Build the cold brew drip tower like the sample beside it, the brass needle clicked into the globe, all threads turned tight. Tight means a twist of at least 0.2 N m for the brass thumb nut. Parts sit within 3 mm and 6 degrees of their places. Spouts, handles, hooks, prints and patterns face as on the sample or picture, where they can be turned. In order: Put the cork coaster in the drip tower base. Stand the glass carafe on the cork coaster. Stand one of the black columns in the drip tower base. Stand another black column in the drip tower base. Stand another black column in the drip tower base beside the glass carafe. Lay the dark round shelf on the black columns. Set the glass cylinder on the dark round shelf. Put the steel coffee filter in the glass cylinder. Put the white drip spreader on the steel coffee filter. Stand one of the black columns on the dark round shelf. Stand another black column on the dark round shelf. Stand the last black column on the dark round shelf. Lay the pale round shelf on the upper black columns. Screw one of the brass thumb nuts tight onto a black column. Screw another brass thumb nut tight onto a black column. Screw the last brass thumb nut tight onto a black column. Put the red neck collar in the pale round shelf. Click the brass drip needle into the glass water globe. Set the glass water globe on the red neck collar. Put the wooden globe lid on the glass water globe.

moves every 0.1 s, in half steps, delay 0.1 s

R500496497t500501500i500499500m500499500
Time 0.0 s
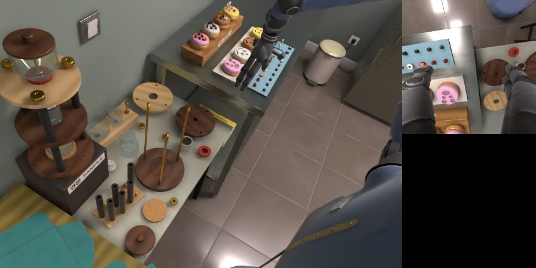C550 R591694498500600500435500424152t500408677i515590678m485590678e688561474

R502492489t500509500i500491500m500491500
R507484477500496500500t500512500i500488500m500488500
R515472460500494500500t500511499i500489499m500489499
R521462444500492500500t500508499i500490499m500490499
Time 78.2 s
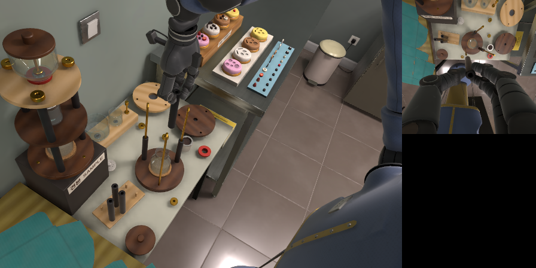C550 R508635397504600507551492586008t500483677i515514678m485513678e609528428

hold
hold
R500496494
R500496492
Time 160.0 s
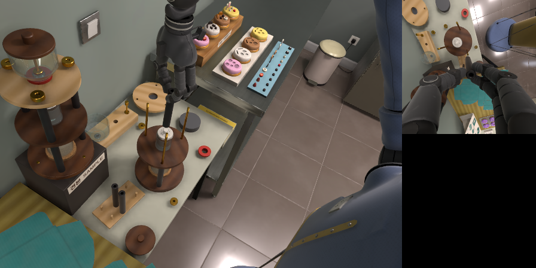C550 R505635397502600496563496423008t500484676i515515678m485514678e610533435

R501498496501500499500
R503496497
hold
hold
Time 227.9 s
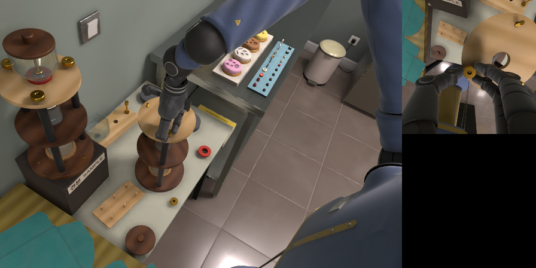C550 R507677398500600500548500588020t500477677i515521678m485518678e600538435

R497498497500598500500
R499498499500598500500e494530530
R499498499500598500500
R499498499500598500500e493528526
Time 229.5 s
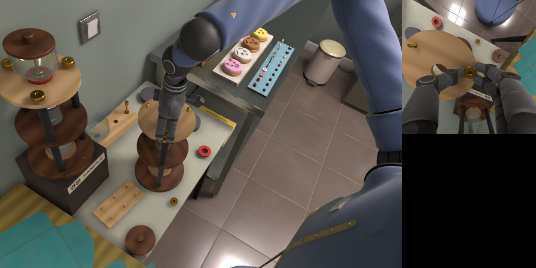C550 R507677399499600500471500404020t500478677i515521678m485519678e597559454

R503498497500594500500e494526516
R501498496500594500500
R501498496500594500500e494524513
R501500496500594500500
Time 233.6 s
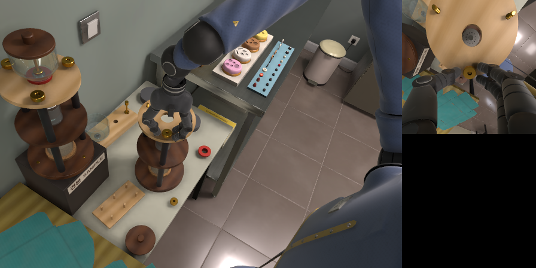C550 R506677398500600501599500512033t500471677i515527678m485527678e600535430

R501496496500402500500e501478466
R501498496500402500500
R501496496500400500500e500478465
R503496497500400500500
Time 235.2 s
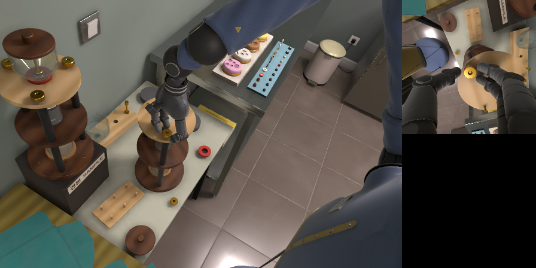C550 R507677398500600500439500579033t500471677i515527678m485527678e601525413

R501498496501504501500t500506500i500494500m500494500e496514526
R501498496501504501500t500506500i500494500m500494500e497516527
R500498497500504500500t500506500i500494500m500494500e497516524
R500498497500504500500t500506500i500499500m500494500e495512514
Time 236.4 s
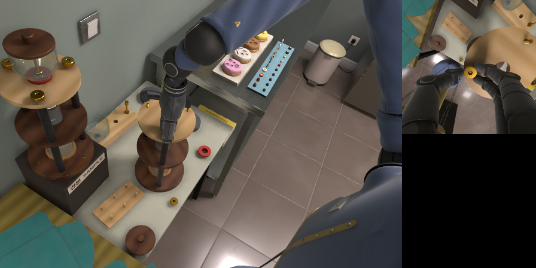C550 R507677397499600500512500599020t500478677i515521679m485520678e600536432

R500498497501598499500
R500498497501598499500
R500498497500598500500
R500498497500600500500e493530529
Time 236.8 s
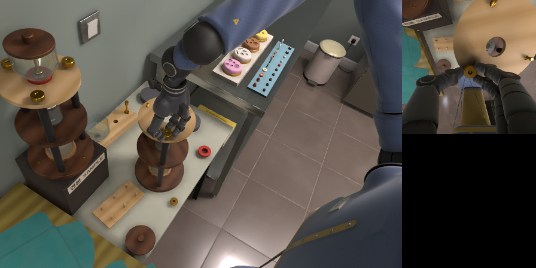C550 R506677397500600500583500556020t500478677i515521679m485520678e599544441

R500498497500600500500
R501498496500598500500
R500498497500598500500e493528523
R500498497501596499500
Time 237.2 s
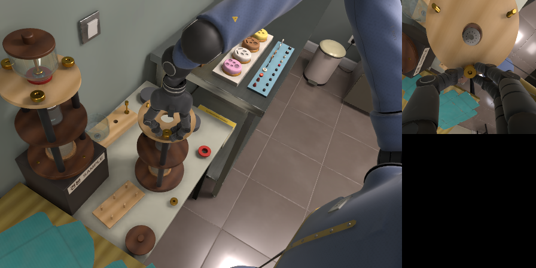C550 R506677398499600500600501493020t500477677i515520679m485519678e598548445

R501498496501594499500
R501498496500594500500e496528523
R503498497500594500500
R503496497500592500500e494524519
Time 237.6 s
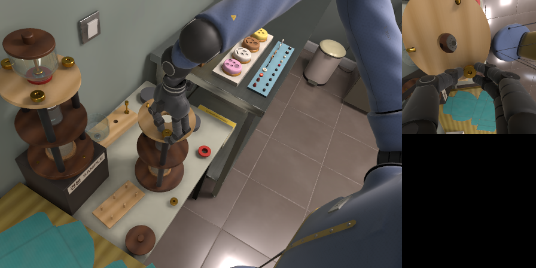C550 R506677398499600500562501421020t500477677i515520678m485519678e597555451

R501498496500588500500e498510509
R501498496500586500500e497510506
R501498496500590500500
R503498497500594500500e494526519
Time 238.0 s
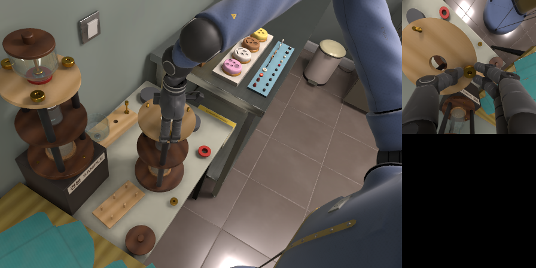C550 R507677398499600501506501400020t500477677i515520678m485519678e597557452

R501498496500594500500
R503498494500594500500e494526516
R503496494500594500500
R503498494500594500500e497524516
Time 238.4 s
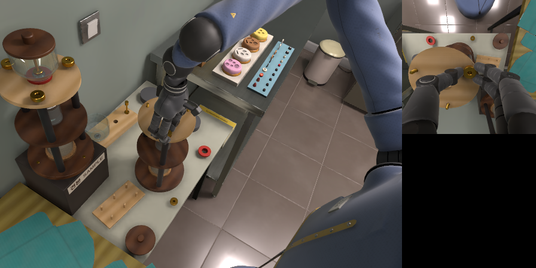C550 R507677398499600501438500421020t500477677i515520678m485519678e596562456

R501498496500594500500
R500498494500594500500
R500498494500592500500e495524514
R500498494500590500500e498514509
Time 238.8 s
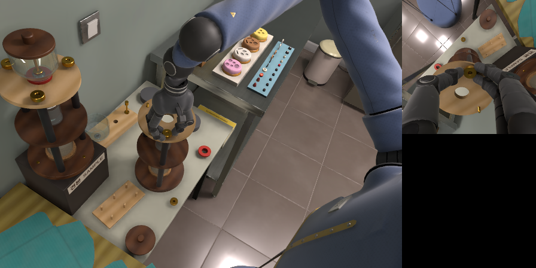C550 R507677398500600501402500482020t500478677i515520678m485520678e595567459

R501498493500578500500e504490496
R500496494500558500500e505482491
R501496496500530500500
R501498496500510500500
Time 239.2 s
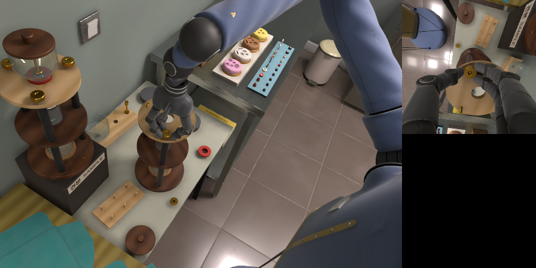C550 R507677398500600501409499542020t500478677i515520679m485521679e595566458

hold
hold
hold
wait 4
R501496496500498500500t500502499i500499499m500498499
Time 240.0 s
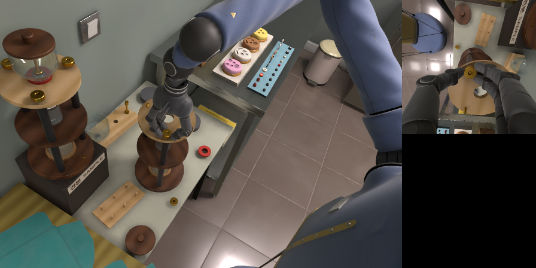C550 R507677398500600501410499544020t500478677i515520679m485521679e595566458

R501496496500496500500t500499500i500499500m500499500
R501498496500496500500t500498500i500501500m500501500
R500498497500492500500t500497500i500503500m500503500
R500498497500474500500t500496500i500504500m500504500
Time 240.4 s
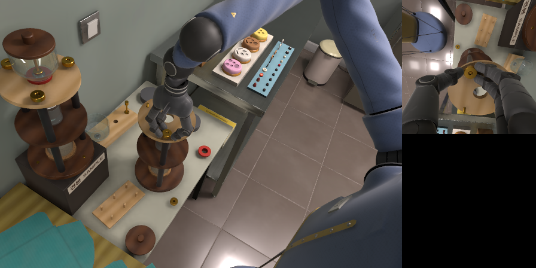C550 R507677398500600500409499541023t500477677i515522679m485522679e595566458

R500498497500452500500t500495500i500506500m500506500e503488494
R501498499500430500500
R501496499500414500500i500502500m500502500e507482490
R500496500501408501500i500500499m500500499
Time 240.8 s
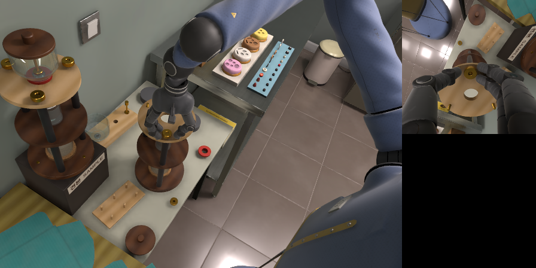C550 R508677398500600500400500499033t500472677i515527679m485528679e596564457

R499498499501406501500e506480487
R500498500500406500500
R499496499500406500500e505478486
R499498499500406500500
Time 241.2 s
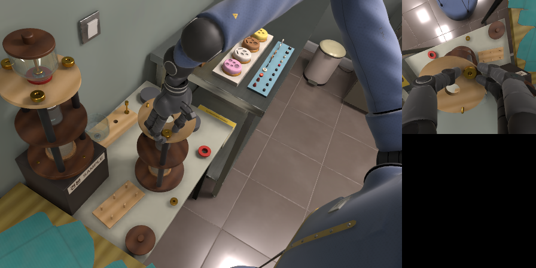C550 R507677398499600500433500426033t500471677i515527678m485527678e598557453

R500498497500406500500e502478483
R500498497500406500500
R497496497501406501500
R497498497501406501500e502476477
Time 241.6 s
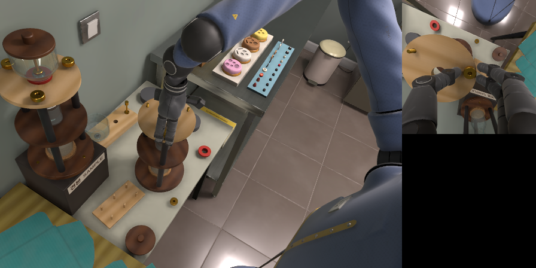C550 R507676398499600500499500400033t500471677i515527678m485527678e598552449

R500498497500406500500
R498496496500406500500
R498498496501406501500e500478476
R498498496501404501500
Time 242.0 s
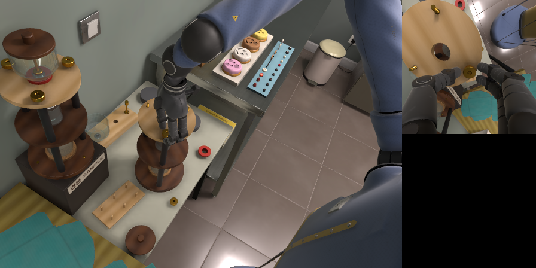C550 R506677398499600500566501425033t500471677i515527678m485527678e599546443

R500496494500404500500e500476473
R501498496500402500500
R500498494500400500500e500476470
R501498496500402500500
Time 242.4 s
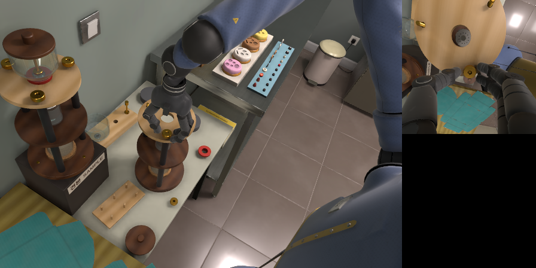C550 R506677398500600500600500491033t500471677i515527678m485527678e599540436

R500496494501402501500
R501498496501400501500e500476467
R501498496500402500500
R501496496500402500500e500478467
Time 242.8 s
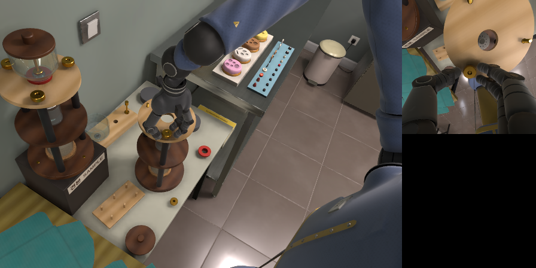C550 R506677398500600501584500555033t500471677i515527678m485527678e600535431

R503498497500400500500
R503498497500402500500e500478465
R501496496500402500500
R501496496500402500500
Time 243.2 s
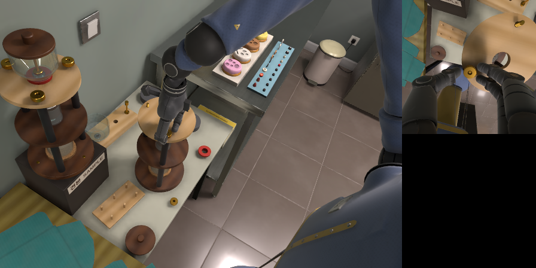C550 R507677397500600500513500599033t500471677i515527678m485527678e600528420

R501498499500402500500e498482463
R501498499500408500500e497488473
R503498497500426500500e499504510
R503498500500450500500e500516533
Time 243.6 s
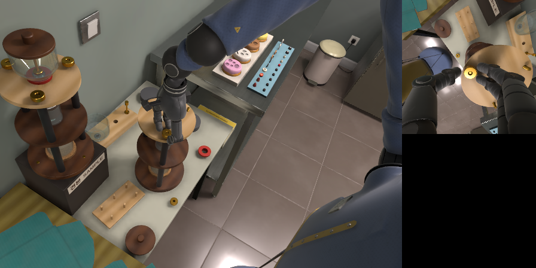C550 R507676397500600501448499585033t500471677i515527678m485527678e600526416

R500498500500476500500
R500498497
hold
hold
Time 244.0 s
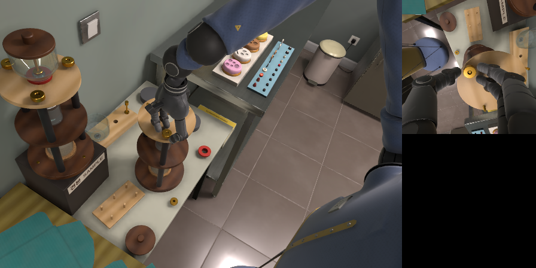C550 R507677398500600500439500579033t500471677i515527678m485527678e601527418

R500498497500502500500t500506500i500496500m500495500
R500498500500504500500
R501498499500504500500t500506500i500496500m500495500
R500498497500504500500t500506500i500496500m500495500
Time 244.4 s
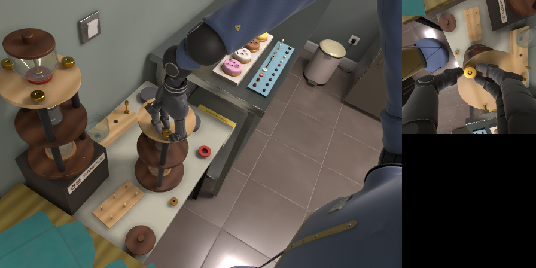C550 R507677398500600500440500580025t500476677i515524678m485523678e601527418

R500498497501506501500t500500499i500496500m500495500
R500498497501508501500i500496500m500495500
R498498496500526500500t500503499i500500499m500499500e496518529
R498498496500548500500t500507499i500499499m500499499e494538557
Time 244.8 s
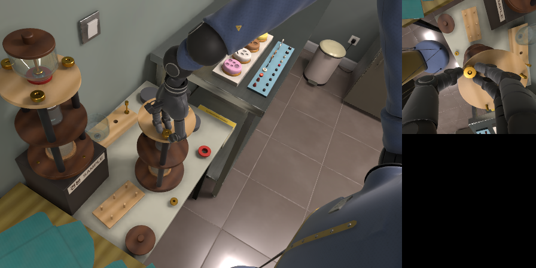C550 R507676398499600501450499587021t500476677i515521678m485520679e601529421

R500498497500572500500t500506499
R500498497500590500500m500497499
R497498494500596500500
R497500494500598500500
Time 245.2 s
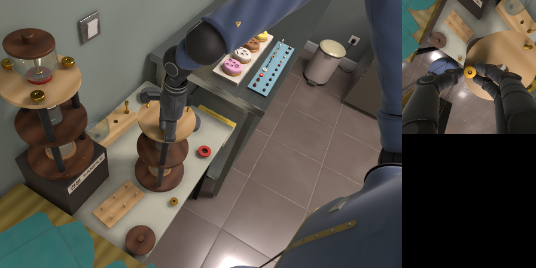C550 R507676397499600500511500599020t500478677i515521678m485520678e600536432

R498500496500600500500e490528532
R497498497500598500500
R497498497500598500500
R499498499500598500500e491530527
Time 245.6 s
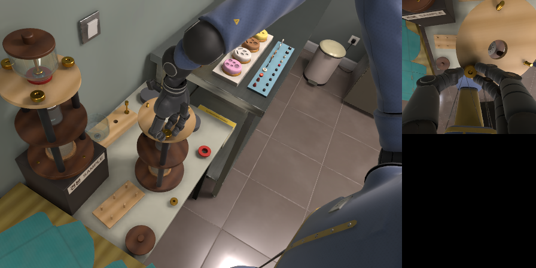C550 R506677397499600500571501571020t500479677i515522678m485520678e599540437

R499500499500598500500
R500498497500598500500
R500498497500598500500e493528523
R500500500501596499500
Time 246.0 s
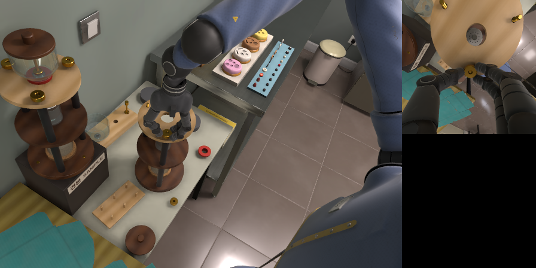C550 R506677398499600500600501503020t500479677i515522678m485520678e599547444

R500498497501594499500
R500498497500594500500e493530523
R501498499500594500500
R503498497500592500500e494528522
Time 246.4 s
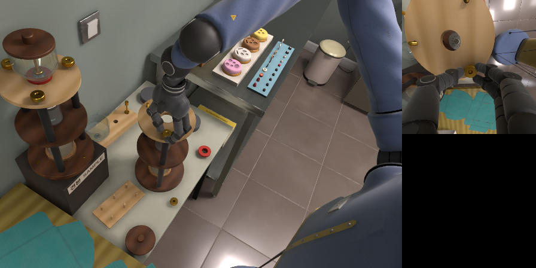C550 R506677398499600501576501435020t500479677i515522678m485520678e597552448

R503500497500590500500e497520516
R503500497500588500500e499508507
R503498497500588500500
R501498496500590500500e494522516
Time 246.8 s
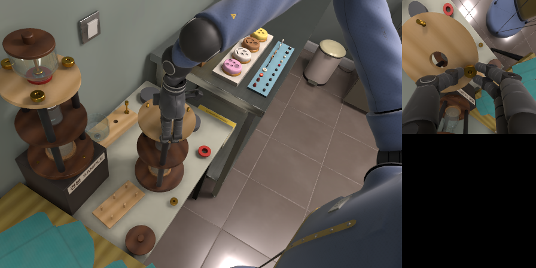C550 R506677399499600501516501401020t500478677i515522678m485519678e597556451

R503498497500592500500
R503498494500594500500e495526517
R503500494500594500500
R503498494500594500500e494526516
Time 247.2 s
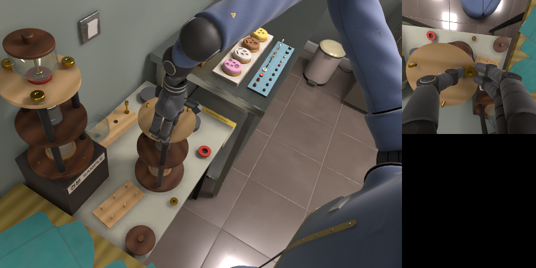C550 R507677399499600501447500415020t500478677i515522678m485519678e596561455

R503498494500594500500
R501498493500594500500e495526514
R500498494499594501500
R501498493500594500500e495524514
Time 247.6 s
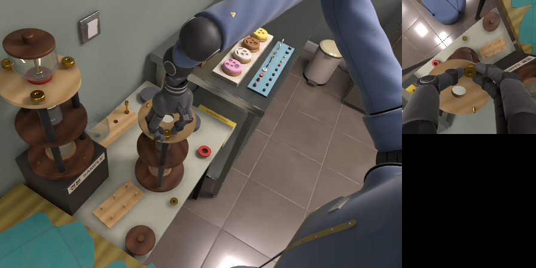C550 R507677398499600501404500472020t500478677i515521678m485519678e595566458

R500498492500592500500e492518509
R498498493500578500500e500494497
R498498493500560500500e508468483
R498498496500534500500e508472485
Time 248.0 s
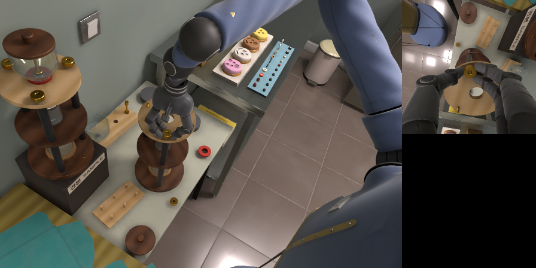C550 R507677398500600501408499539020t500478677i515521678m485520678e595565457

hold
hold
R500498497
Rt500503499i500499500
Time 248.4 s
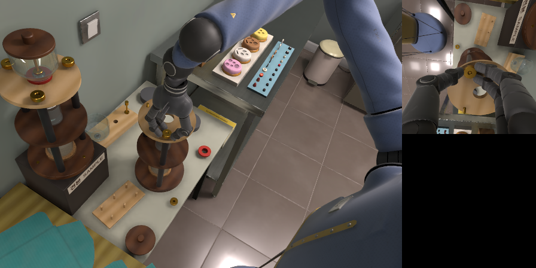C550 R507677398500600500410499543020t500478677i515521677m485520678e595564457

Rt500501500m500499500
R500498497500498500500t500499500i500501500m500501500
R500498497500496500500t500498500i500502500m500502500
R500498497500492500500t500497500i500504500m500504500
R500498497500476500500t500496500i500505500m500505500
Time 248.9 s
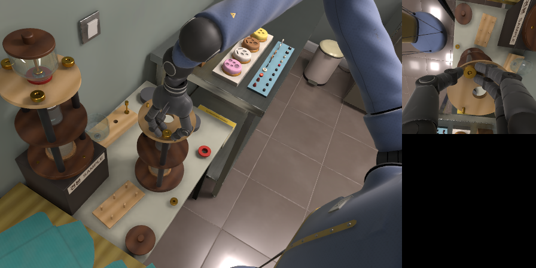C550 R507677398500600500408500540025t500476677i515523678m485522678e595564457

R500498497500456500500t500495500m500505500e504490496
R501496499501434501500t500497499
R501496499501416501500
R501498499500410500500e505482488
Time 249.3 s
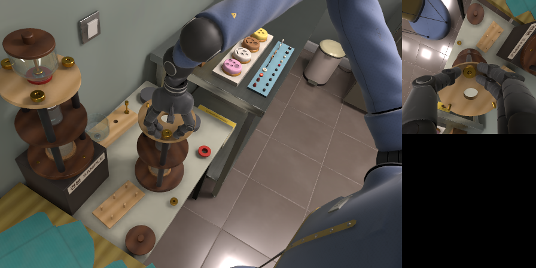C550 R507677398499600501400499501033t500471677i515527678m485527678e596561455

R500498497500410500500
R500498497500410500500e503478484
R500498497500408500500
R500496500501408499500
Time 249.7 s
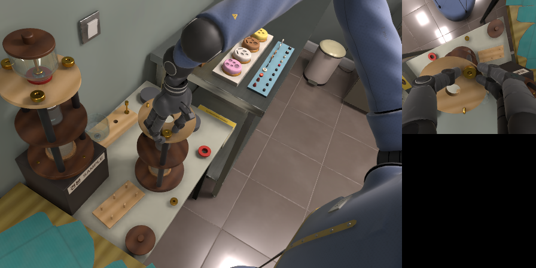C550 R507677398499600500429500430033t500471676i515527678m485527678e598555451

R499498499501410499500e500480482
R499498499501410501500
R498496496501410501500e506478481
R500498497500424500500
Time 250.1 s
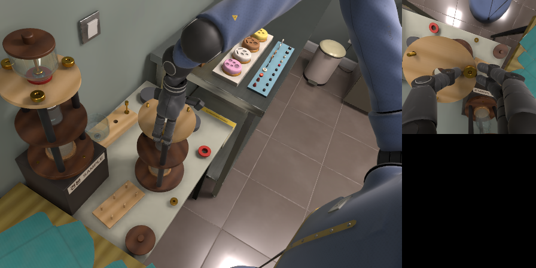C550 R507677399499600501491501400033t500471676i515527678m485527678e598550446

R500496497500442500500e501486487
R500498497500466500500
R501498496500488500500
hold
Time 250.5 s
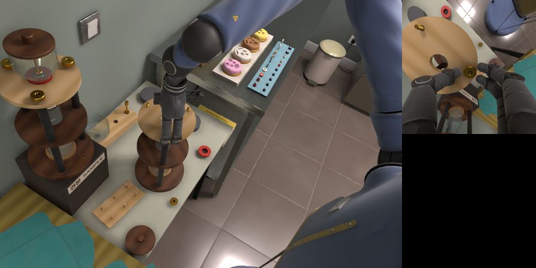C550 R507677399500600500520501402033t500471676i515527678m485527678e599547445

R500498497
Rt500503500i500498500m500496499
R498498496500502500500t500504500i500496500m500494499
R498498496500504500500m500495500
R498498496500504500500t500504500i500496500m500496500
